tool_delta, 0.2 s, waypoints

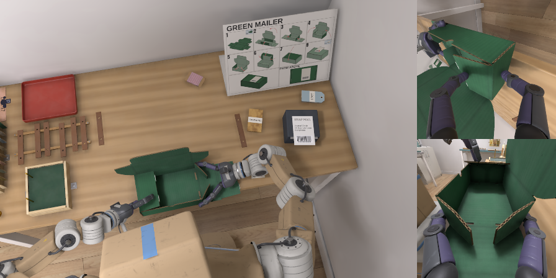R -40 1413 350, -93 31 -20, -22 0 98, 126, tips 0 -80 143, 0 74 146. L -228 1369 278, 49 70 52, -75 64 -15, 61, tips 0 36 146, 0 -42 147. Base. Camera 1438, 0 94 35, 100 0 0

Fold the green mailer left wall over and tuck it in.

R499500501500500500497t500511504i500482505 L501504508483503507496t500495500i500500500
